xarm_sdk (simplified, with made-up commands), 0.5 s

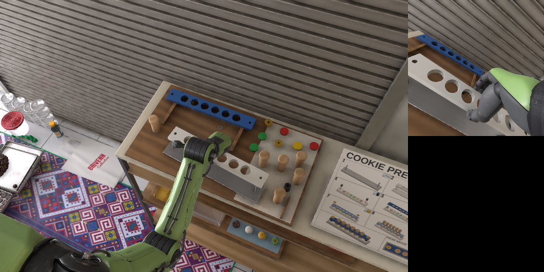R 611 -213 116, 0 -1 -100, 99 -16 0, 46, tips 15 16 124, 23 77 125, 6 77 125, -10 43 56. Base. Camera 60 -454 1210, 47 24 -85, 39 -92 -4
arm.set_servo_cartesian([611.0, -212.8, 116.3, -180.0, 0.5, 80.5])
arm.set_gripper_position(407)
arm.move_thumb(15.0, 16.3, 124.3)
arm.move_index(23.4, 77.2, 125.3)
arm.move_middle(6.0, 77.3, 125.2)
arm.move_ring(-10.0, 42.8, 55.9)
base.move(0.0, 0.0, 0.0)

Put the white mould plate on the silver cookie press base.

arm.set_servo_cartesian([601.2, -203.6, 116.6, -179.8, 0.0, 81.2])
arm.set_gripper_position(275)
arm.move_thumb(16.2, 48.4, 116.3)
arm.move_index(21.7, 60.7, 121.5)
arm.move_middle(5.5, 60.8, 120.3)
arm.move_ring(-10.0, 43.5, 55.9)
